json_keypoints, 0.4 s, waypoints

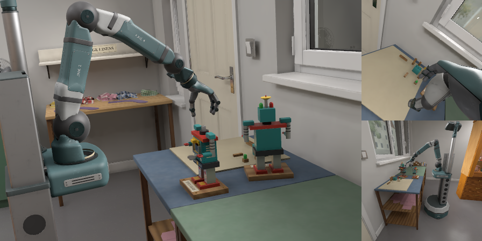R 563 93 232, 2 16 -99, 100 -8 0, 61, tips 15 9 124, 23 85 125, 6 85 126. Base. Camera -100 -1322 557, 36 91 -22, 92 -39 -8
{"arm": {"points": [561.2, 73.7, 350.2, 522.7, 96.2, 231.7, 603.8, 90.0, 232.0], "thumb": [15.5, 8.8, 124.2], "index": [23.5, 84.8, 125.2], "middle": [6.4, 85.5, 125.6]}, "base": [0.0, 0.0, 0.000]}

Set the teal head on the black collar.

{"arm": {"points": [563.5, 74.0, 349.0, 524.5, 96.3, 230.5, 605.8, 90.0, 230.6], "thumb": [15.5, 8.7, 124.2], "index": [23.5, 85.0, 125.2], "middle": [6.3, 85.7, 125.6]}, "base": [27.1, 0.0, 0.000]}
